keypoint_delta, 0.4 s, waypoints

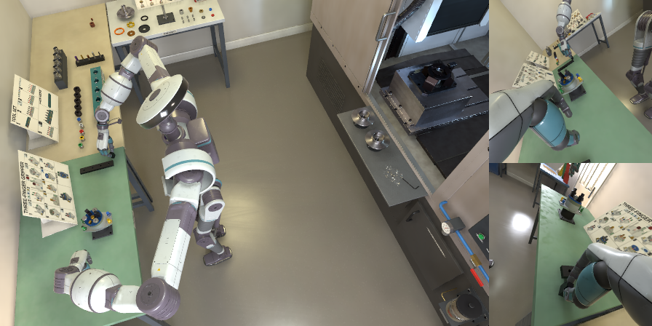R -902 1759 1213, 0 100 0, -26 0 -97, 0, tips 21 43 153, 24 73 154, 9 54 88. L -783 1593 466, -3 100 -1, 34 0 -94, 19, tips 22 -31 153, 23 -85 155, 9 -55 93. Base. Camera 1805, -4 84 53, 100 5 0

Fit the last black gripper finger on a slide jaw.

R501459491498501496501501505t501506499i501495499m500500494 L500500500t500500500i500500500m500500500 B500500500
